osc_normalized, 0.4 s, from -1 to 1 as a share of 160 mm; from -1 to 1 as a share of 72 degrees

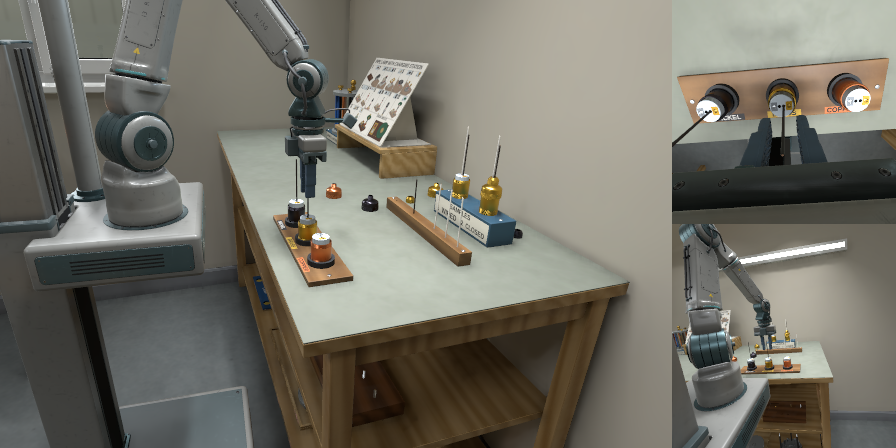R 393 -57 135, 0 1 -100, 6 -100 -1, 26. Base. Camera 215 -931 432, 25 89 -39, 97 -26 2

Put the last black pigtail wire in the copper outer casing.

[0.149, 0.022, 0.081, 0.000, 0.000, 0.000, 0.53, 0.000, 0.000, 0.000]
